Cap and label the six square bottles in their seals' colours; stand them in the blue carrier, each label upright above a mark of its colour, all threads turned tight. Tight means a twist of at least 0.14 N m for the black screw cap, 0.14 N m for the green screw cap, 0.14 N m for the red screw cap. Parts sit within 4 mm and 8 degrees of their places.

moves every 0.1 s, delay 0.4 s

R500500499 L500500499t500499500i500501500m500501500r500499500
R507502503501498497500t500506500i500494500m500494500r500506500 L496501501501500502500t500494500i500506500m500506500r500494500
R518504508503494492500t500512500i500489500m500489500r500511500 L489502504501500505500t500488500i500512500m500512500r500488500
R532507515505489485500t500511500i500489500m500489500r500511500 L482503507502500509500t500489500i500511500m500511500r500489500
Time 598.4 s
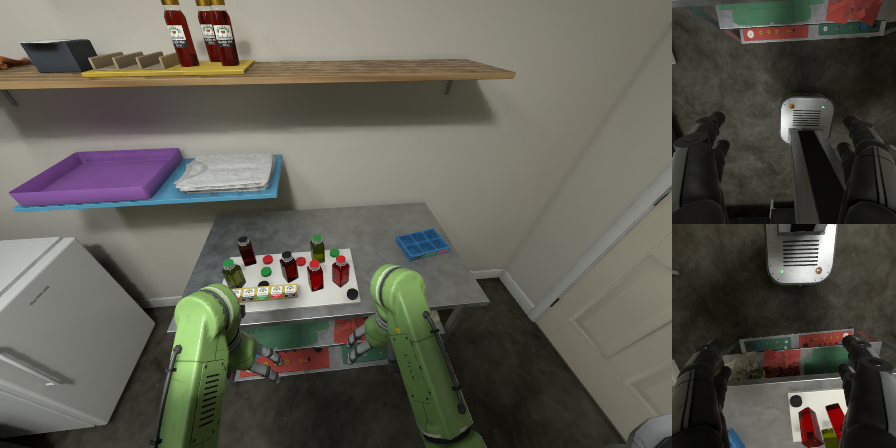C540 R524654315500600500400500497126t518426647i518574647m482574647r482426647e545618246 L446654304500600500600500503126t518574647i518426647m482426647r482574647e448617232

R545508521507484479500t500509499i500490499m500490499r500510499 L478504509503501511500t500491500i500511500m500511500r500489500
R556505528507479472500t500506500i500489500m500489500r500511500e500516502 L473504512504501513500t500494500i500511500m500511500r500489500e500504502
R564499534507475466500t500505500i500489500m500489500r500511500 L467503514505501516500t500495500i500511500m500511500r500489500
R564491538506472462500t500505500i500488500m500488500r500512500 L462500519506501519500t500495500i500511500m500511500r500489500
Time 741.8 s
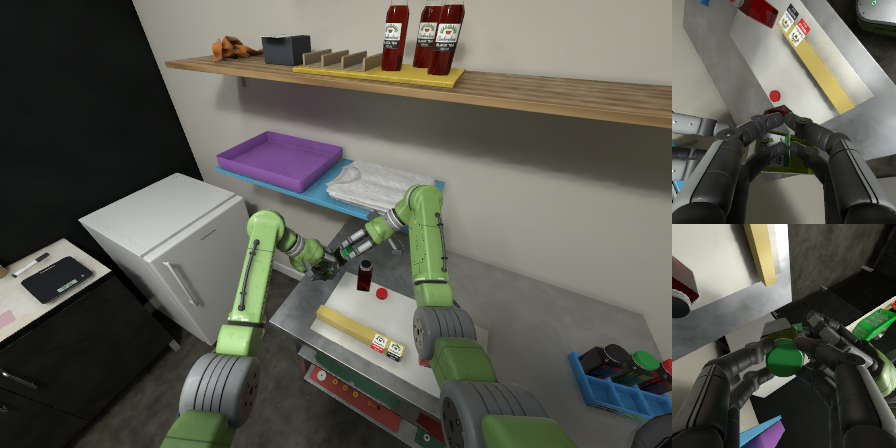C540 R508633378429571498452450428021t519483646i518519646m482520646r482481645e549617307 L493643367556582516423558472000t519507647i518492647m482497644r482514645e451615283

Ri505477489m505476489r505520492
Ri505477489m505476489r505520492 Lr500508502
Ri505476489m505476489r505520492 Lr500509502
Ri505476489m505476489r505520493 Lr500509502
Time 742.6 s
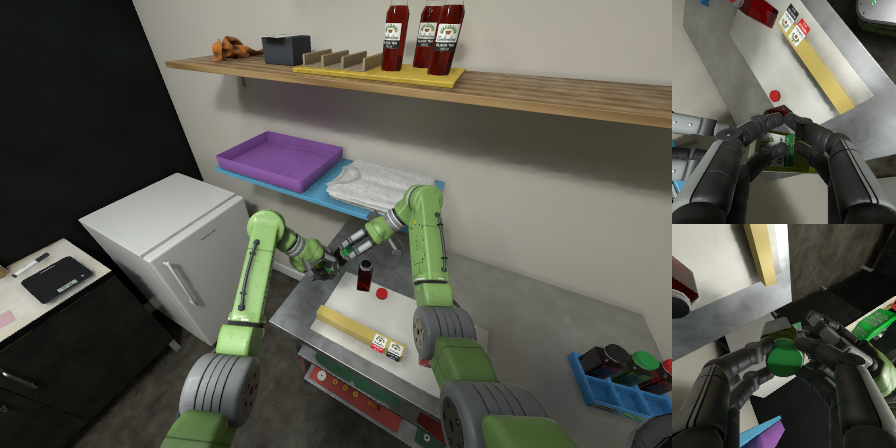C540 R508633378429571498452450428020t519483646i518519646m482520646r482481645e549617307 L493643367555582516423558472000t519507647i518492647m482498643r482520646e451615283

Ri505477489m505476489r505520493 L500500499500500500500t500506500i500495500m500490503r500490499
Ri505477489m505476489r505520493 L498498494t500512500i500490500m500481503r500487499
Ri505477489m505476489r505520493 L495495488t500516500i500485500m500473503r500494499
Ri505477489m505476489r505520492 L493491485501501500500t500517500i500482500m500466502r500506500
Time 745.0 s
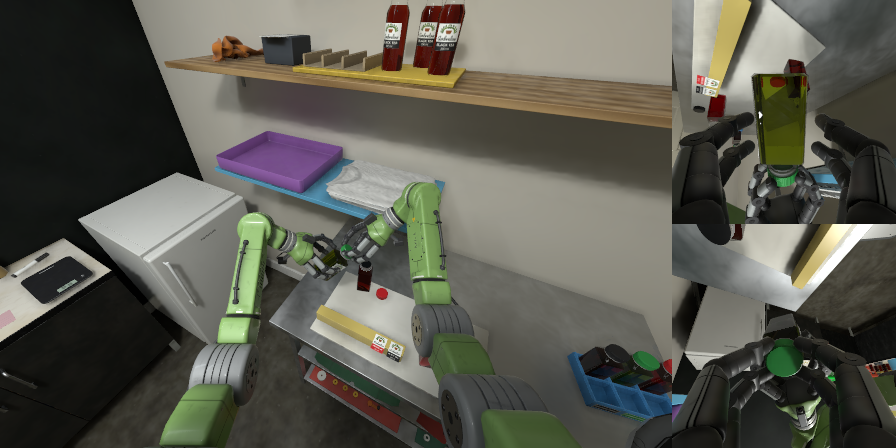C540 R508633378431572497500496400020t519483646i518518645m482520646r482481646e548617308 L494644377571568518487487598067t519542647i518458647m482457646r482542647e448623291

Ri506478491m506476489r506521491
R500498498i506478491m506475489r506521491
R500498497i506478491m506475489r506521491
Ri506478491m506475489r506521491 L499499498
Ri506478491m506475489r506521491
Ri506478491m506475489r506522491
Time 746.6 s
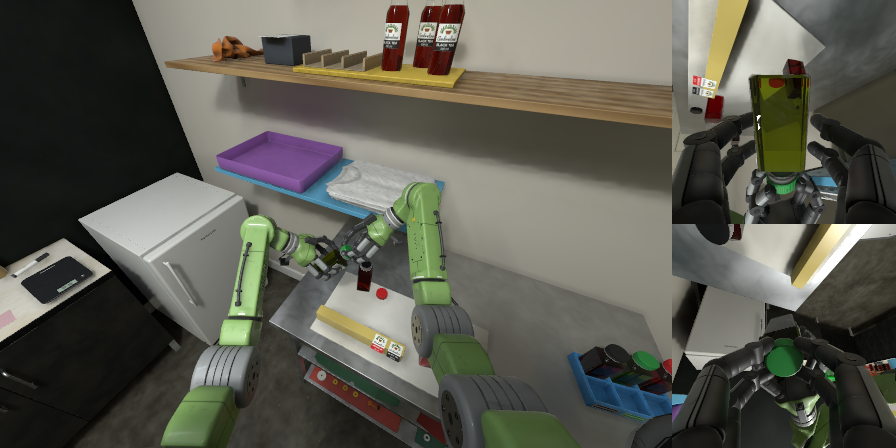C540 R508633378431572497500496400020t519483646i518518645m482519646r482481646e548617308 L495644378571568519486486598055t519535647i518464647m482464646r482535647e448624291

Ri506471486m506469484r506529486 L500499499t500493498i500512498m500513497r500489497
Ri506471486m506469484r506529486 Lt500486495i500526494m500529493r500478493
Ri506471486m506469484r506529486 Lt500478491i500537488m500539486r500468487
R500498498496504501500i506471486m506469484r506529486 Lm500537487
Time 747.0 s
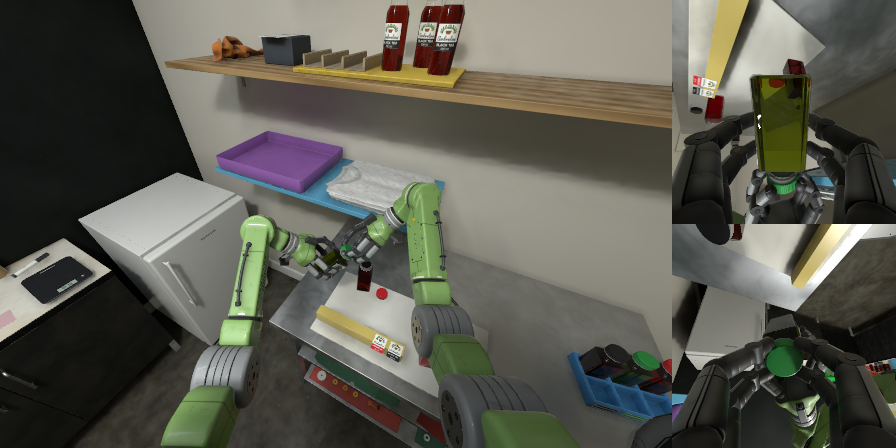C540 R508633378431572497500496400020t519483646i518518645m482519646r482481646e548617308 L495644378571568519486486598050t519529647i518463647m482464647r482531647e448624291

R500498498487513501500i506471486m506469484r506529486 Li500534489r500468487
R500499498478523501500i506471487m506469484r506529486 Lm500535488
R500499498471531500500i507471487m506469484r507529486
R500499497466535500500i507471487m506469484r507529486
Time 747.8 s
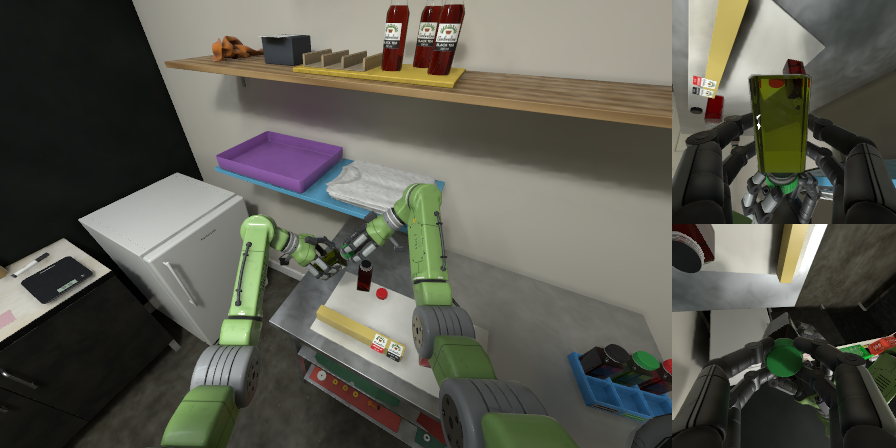C540 R508633378430571498471468410020t519483646i518518645m482519646r482481646e549617307 L494644378571568519487486598046t519527646i518466646m482467646r482529646e448624291

R500498497465537501500i507471486m507469483r507529486 L500499498
R500498497465537501500i507471486m507469483r507529486e500501496
R500498497465537502500i507471486m507469483r507529486
R500498498465537502500i507471486m507469483r507529486
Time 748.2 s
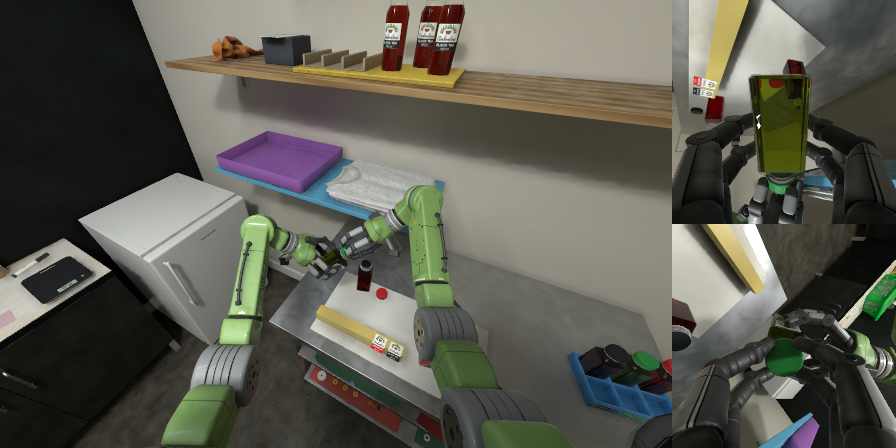C540 R508633378429570499433432471020t519483646i518518646m482519646r482481645e549616305 L495644378571568519487486598046t519527646i518466646m482467646r482529646e448624291

R500498498465537501500i507471486m507468484r507529486
R499498498465537501500i507471486m507468484r507529486
R499498498465537501500i507471486m507468484r507529486
R499498498465537502500i507471485m507468483r507528486e499496498
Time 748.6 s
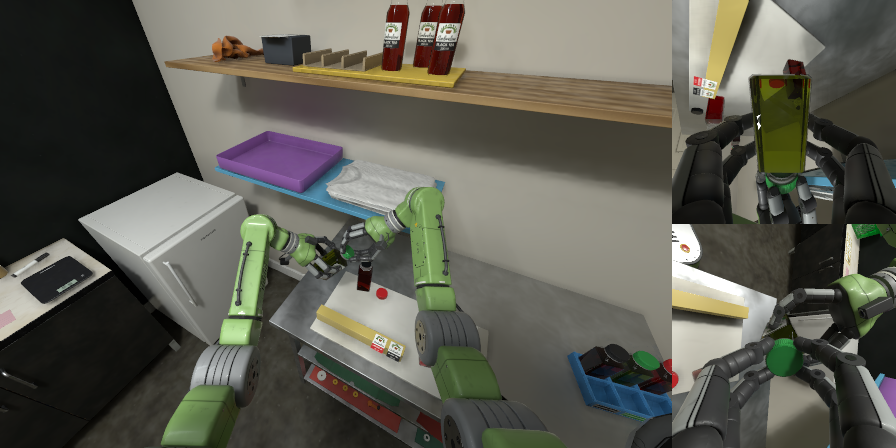C540 R508633377428570501435432534020t519483646i518518646m482519646r482481645e549616304 L495644378571568519487486598046t519528646i518466646m482467646r482529646e448624291

R499498498465537501500i507470485m507468483r507528486
R500498499465538501500i507470485m507468483r507528486
R500498499465538501500i507470485m507468483r507528486
R500498499466537501500i507470485m507468483r507528486
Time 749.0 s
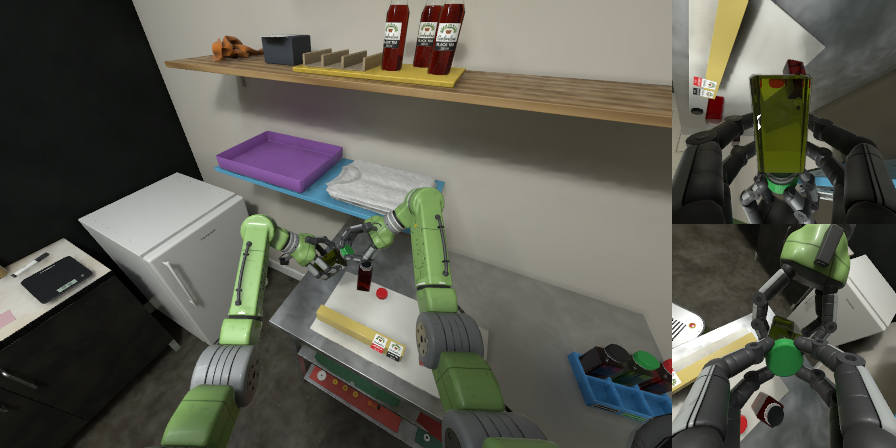C540 R507633377429571503469465588020t519483646i518519646m482519646r482481645e549614302 L495644378571568519487486598046t519528646i518466646m482467646r482529646e448624291

R499498499467536501500i507470485m507468483r507528486e498492502
R500498499469534500500i507470485m507469483r507528486
R500498499472530500500i507471486m507469484r507528487
R500499499476527500500i507471486m507469484r507528487
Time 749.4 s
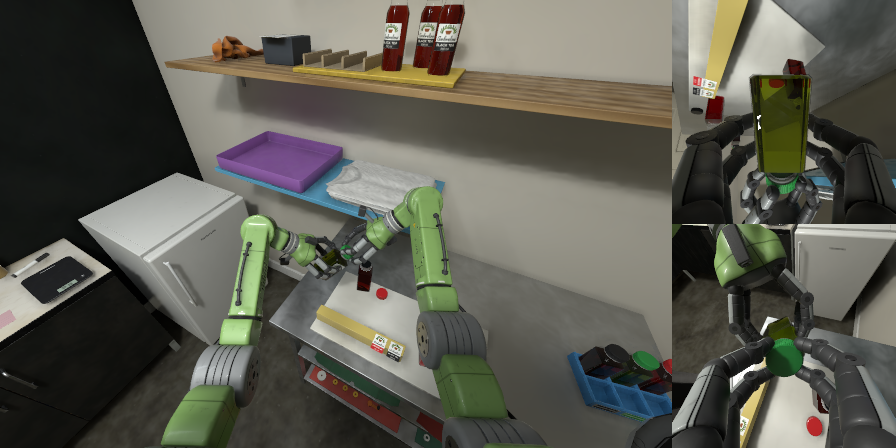C540 R507633377431572504527521594020t519483646i518519646m482519646r482481645e548609301 L495644378571568519487486598046t519528646i518466646m482467646r482529646e448624291

R500499499478525501500i507471486m507469484r507528487
R500498499479523501500i507471485m507469484r507528486
R500498499481521500500i507471485m507469484r507528486
R500498499485516500500t498522490i507471486m507469484r507528487
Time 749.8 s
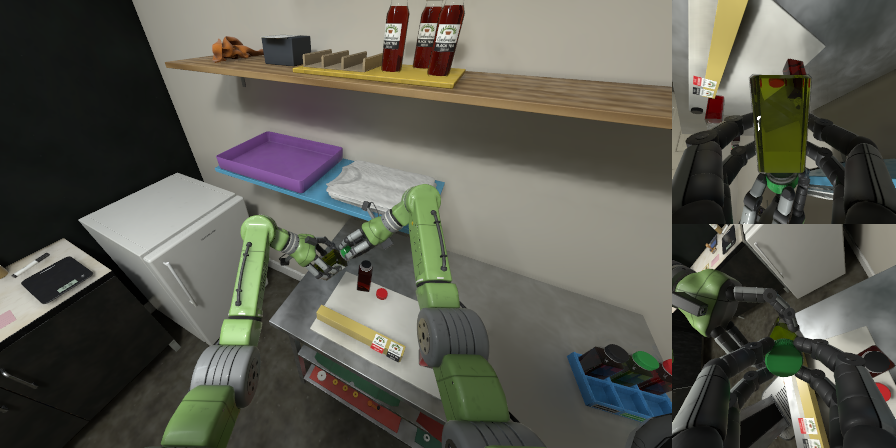C540 R507633377433574503560552561020t519483646i518519646m482519645r482481645e548607301 L495645378571568519487486598046t519528646i518466646m482467646r482529646e448624291

R500499498492509500500i507471486m507469484r507528487
Ri507471486m507468484r507528487
Ri507471486m507468484r507528487
R501499498499502500500i507471486m507468484r507528487
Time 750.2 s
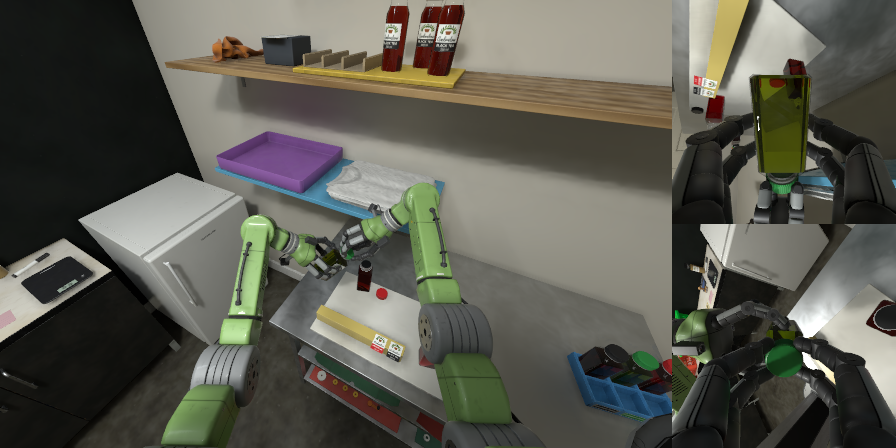C540 R507633378433574502574566516020t518482646i518518646m482519645r482481645e547603300 L495645378571568518487487598046t519528646i518466646m482467646r482529646e448623291

Ri507471486m507468484r507528487
Ri507471486m507468484r507528487
Ri507471486m507468484r507528487 Li500532490m500534489r500467487 B498497500
Ri507471486m507468484r507528487 B493487500
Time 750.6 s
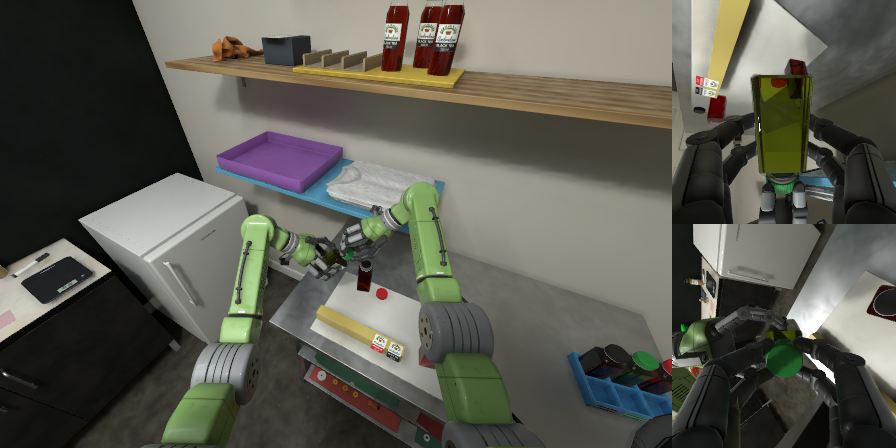C540 R507633378433574502574566511020t518482646i518518646m482520646r482482645e547603300 L495645377571568517488487598046t519528646i518466646m482467646r482529646e448623292

R501498498i507471486m507468484r507528487 B485473501
Ri507471486m507468484r507528487 B479462501
Ri507471486m507468484r507528487 B478460501
Ri507471486m507468484r507528487 B481467501
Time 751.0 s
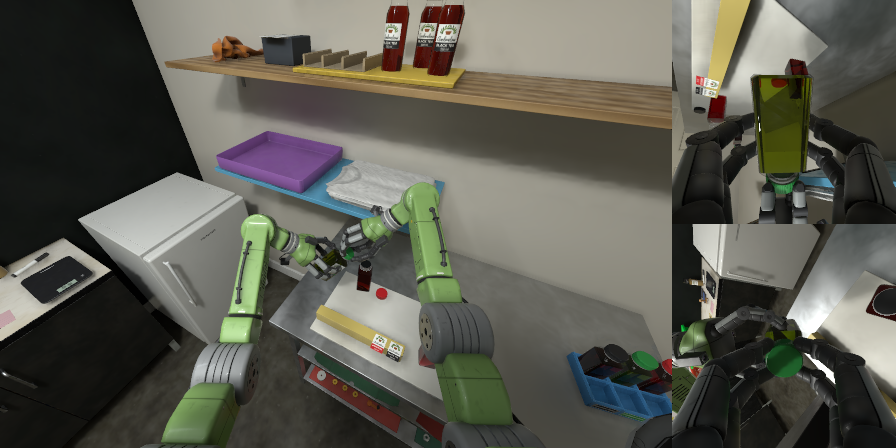C540 R507633377433574502574566511020t518482646i518518646m482520646r482481645e548603300 L495645377572568517488487599046t519528646i518466646m482467646r482529646e449623292

Ri507471486m507468484r507528487 B489481501
Ri507471486m507468484r507528487
R487502505i507471486m507468484r507528487
Ri507471486m507468484r507528487
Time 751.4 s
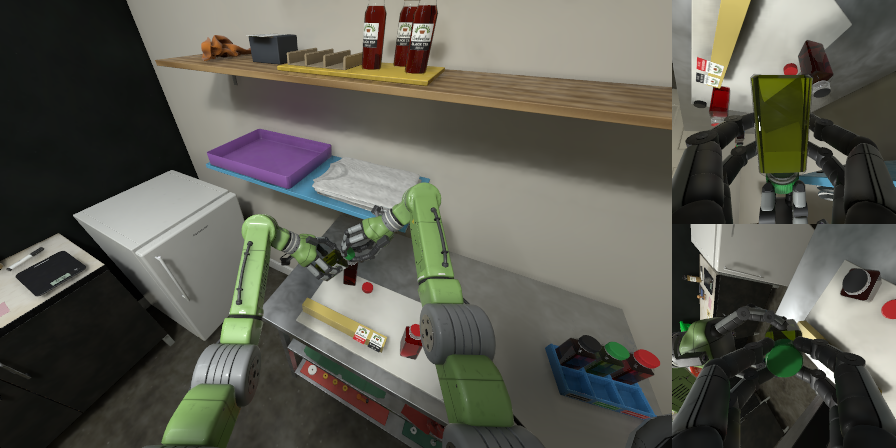C540 R507633377433574502574567511020t518482646i518518646m482520646r482481645e545603301 L495644377571568517488487598046t519528646i518466646m482467646r482529646e446623293

Ri507471486m507468484r507528487
R508496494499502500500i507471486m507468484r507528487
Ri507471486m507468484r507528487
Ri507471486m507468484r507528487
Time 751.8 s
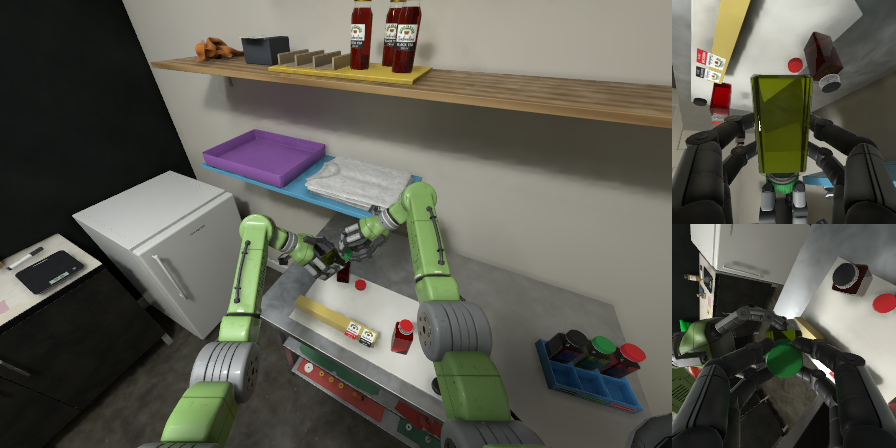C540 R506633378433575502574566511020t518482646i518518646m482520646r482481645e547602301 L494645378572568517488488598046t519528646i518466646m482467646r482529646e448623292

Ri507471486m507468484r507528487
Ri507471486m507468484r507528487
Ri507471486m507468484r507528487
R499498499500501500500i507471486m507468484r507528487 L498499499500500500500t500483495i500523494m500524494r500476492
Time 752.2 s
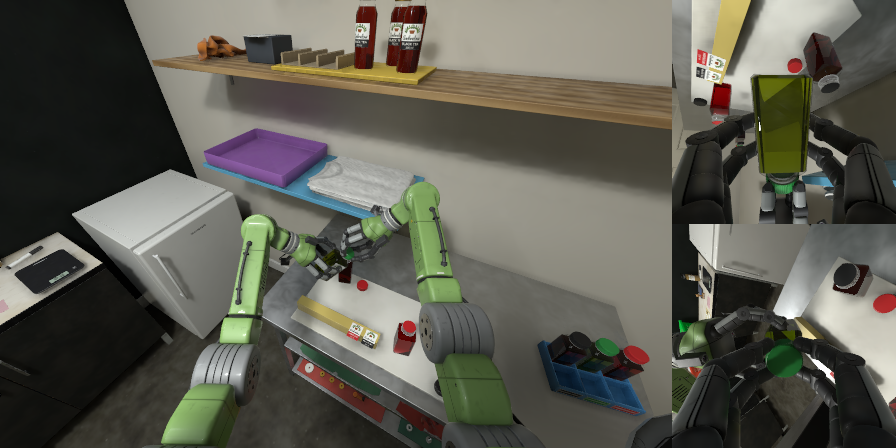C540 R507633377433575502574566511020t518482646i518518646m482520646r482481645e547602301 L495644377571568517488487598046t519528646i518466646m482467646r482529646e448623292

R501497497i507471486m507468484r507528487 L501498497t500495499i500507499m500507499r500493499
Ri507471486m507468484r507528487 Lt500501500i500499500m500499500r500501500
Ri507471486m507468484r507528487 Lt500501500i500499500m500499500r500501500
Ri507471486m507468484r507528487 Lt500501499i500498500m500498500r500501499
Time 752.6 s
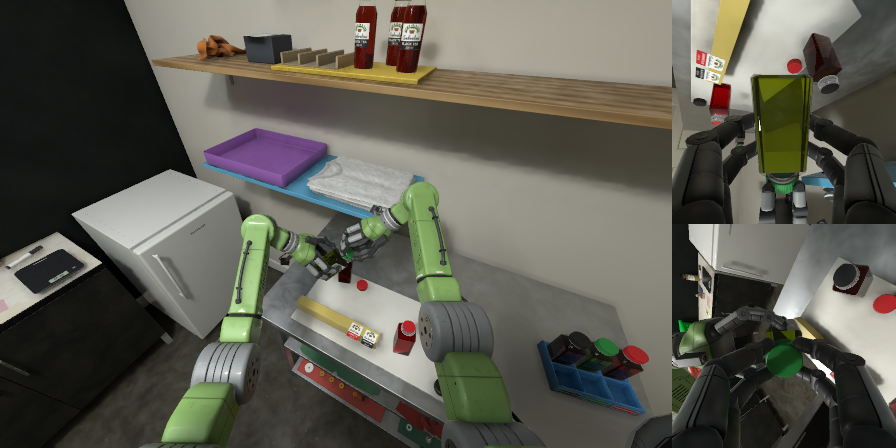C540 R507633378434575502574566510020t518482646i518518646m482520646r482481645e548602300 L495645377572568517488488599046t519528646i518466646m482467646r482529646e449623291

R499499499499501500500i507471486m507468484r507528487 Lt500501499i500498500m500498500r500501499
Rt498522490i507471486m507469484r507528487 Lt500507499i500494500m500494500r500507499
Ri507471486m507469484r507528487 Lt500510500i500493500m500493500r500508500
Ri507471486m507469484r507528487 Lt500507501i500496501m500495501
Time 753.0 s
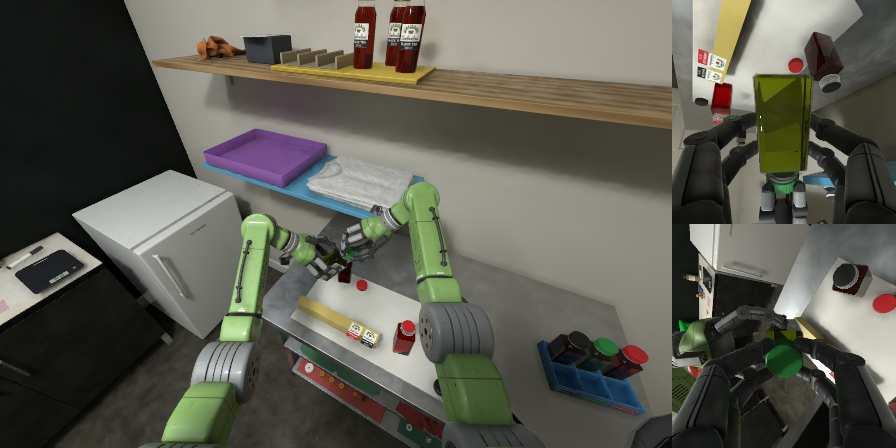C540 R507633378433575502574566510020t518482646i518518646m482519645r482481645e547602300 L495644378571568517489488599051t519531647i518464646m482465646r482532647e448623292

Ri507471486m507469484r507528486 Li500500501m500499501
R501498498501499501500i507471486m507469484r507528486 L499497498r500501500
Ri507471486m507469484r507528486 L493492497
Ri507471486m507469484r507528486 L485487495499499499500i500501500m500501500
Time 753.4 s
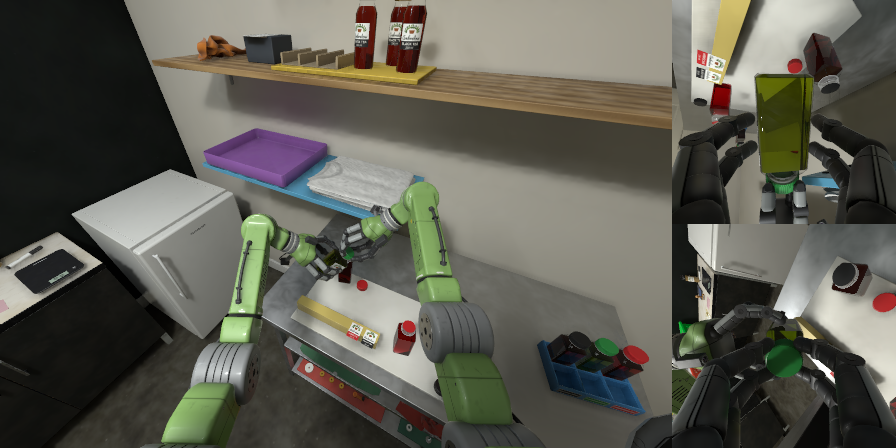C540 R507633378434575502575566509020t518482646i518518646m482519645r482481645e547602300 L495645377571568517488488599065t519539646i518459646m482460646r482538646e449623292

Ri507471486m507469484r507528486 L475482491496494497500
R501498498i507471486m507469484r507528486 L468482487490488493500
R508498497500501499500i507471486m507469484r507528486 L465490482480478486500
R518498495500502498500i507471486m507469484r507528486 L465499479470470479500
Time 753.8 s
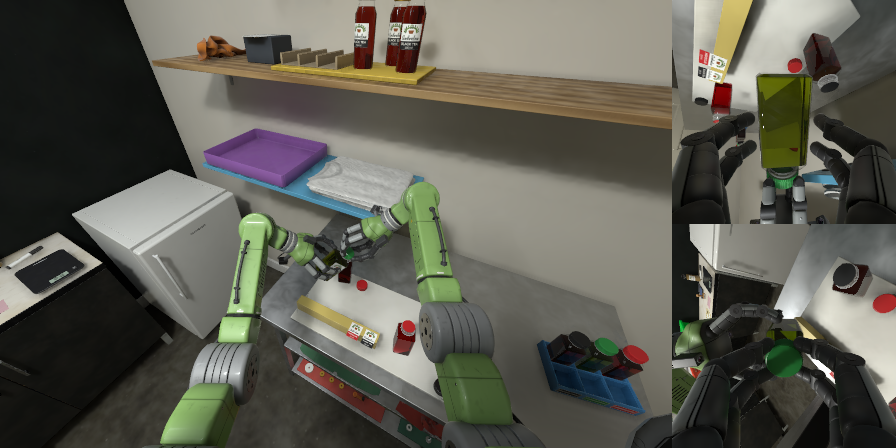C540 R507633378433574502574566510020t518482646i518518646m482519645r482481645e547602300 L493643377571568517488487598065t519540647i518459647m482459647r482540646e448623292

R532498494501503497500i507471486m507469484r507528486 L467506477464466475500
R542497493501503496500i507471486m507469484r507528486 L468509477462465472500
R549497492501504496500i507471486m507469484r507528486 L469511477460466470500
R551497491501504495500i508471486m507469484r507528486 L469511477460468469500
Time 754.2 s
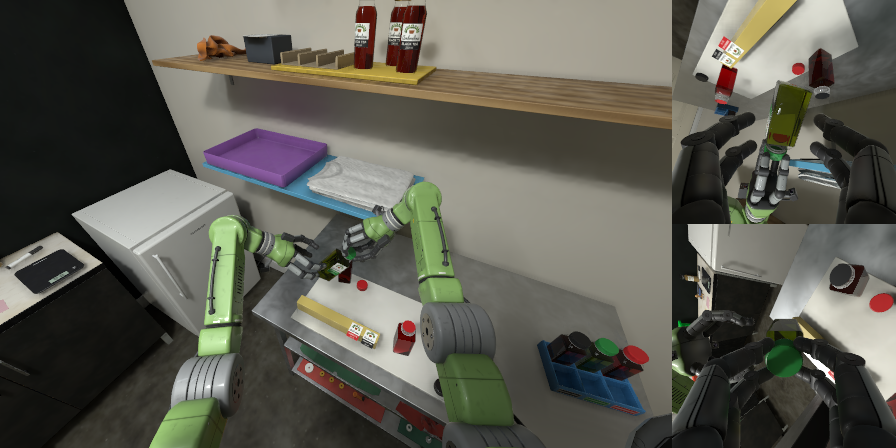C540 R511633377435576503576565509020t518482646i518518646m482519645r482481645e549602299 L478638371577559523460518590065t519540647i518460647m482460647r482540646e441625283

R552497491500504495500i508471486m507469484r507528486e517498495 L469512477459471468500e497506482
R552497492500504494500i508471486m507469484r507528486 L470511478460474467500
R552497492500504494500i508471486m507469484r507528486 L473510480464477469500
R552498491500504494500i508471486m507469484r508528486 L478508483470482474500
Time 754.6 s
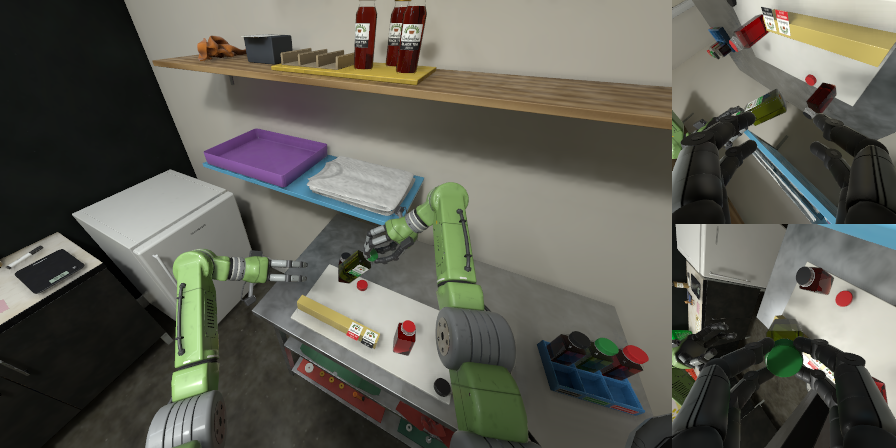C540 R527632375439579507579561506020t518482646i518518646m482519645r482481645e553601297 L467641363584544533445571545065t519540647i518460647m482460647r482540646e438629272

R552497491500504494500i508471486m507469484r508528486 L485505488480489481500
R552497490500504494500i508471486m507469484r508528486 L491503493488494489500
R552496489500504494500i508471486m507469484r508528486 L496501497495497495500
R551497488499504494500i508471486m507469484r508528486
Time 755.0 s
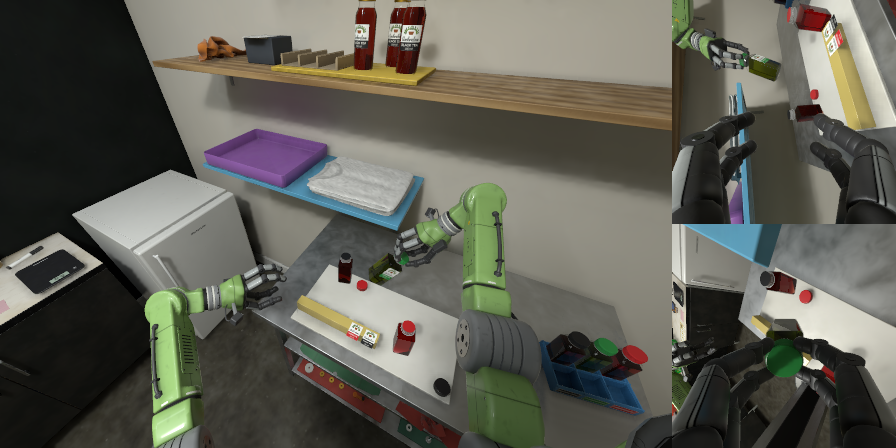C540 R549632372446584511584554502020t518482646i518518646m482519645r482481645e561600294 L455645355585527545479596482065t519540647i518460647m482460647r482540646e437632260

R550497487499504493500i508471486m507469484r508528486
R550497485499504493500i508471486m507469484r508528486
R550497483499503493500i508471486m507469484r508528486
R549497481499503493500i508471486m507469484r508528486
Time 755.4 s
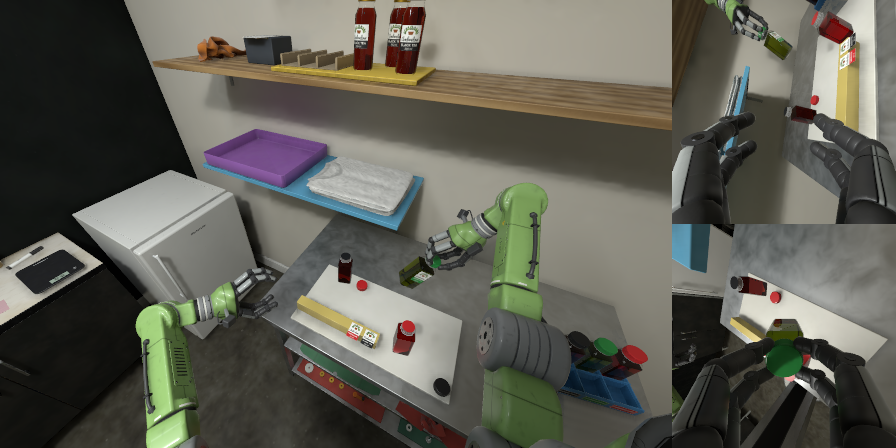C540 R571632368454588514588547496020t518482646i518518646m482519645r482481645e568597292 L451646353585522549496594466065t519540647i518460647m482460647r482540646e437632256

R548497480499504493500i508471486m507469484r508528486
R547497479499504494500i508471486m507469484r508528486
R547497477498503494500i508472486m507469484r508528486
R546496476498503493500i508472486m507469484r508528486
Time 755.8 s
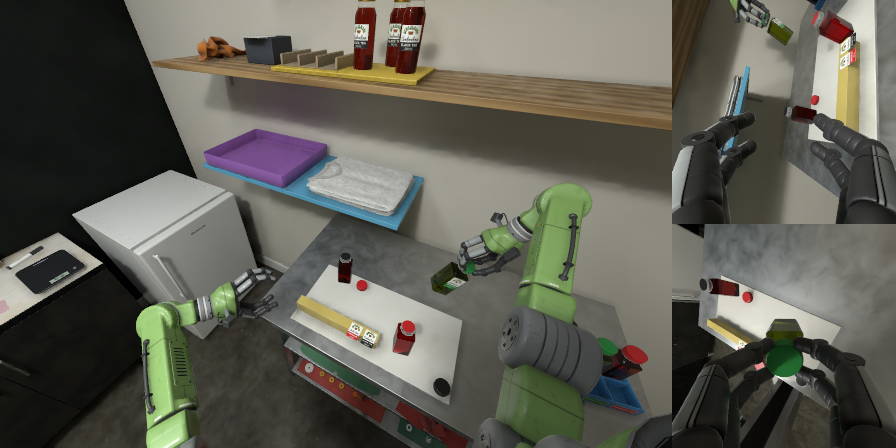C540 R595631361465593514593537490020t518482646i518518646m482519645r482481645e577593290 L451646353585522549495594466065t519540647i518460647m482460647r482540646e437632256

R545496474498503493500i508472486m507469484r508528486
R544497473498504493500i508472486m507469484r508528486
R544497472497504493500i508472486m507469484r508528486
R543496471497503493500i508472486m507469484r508528486
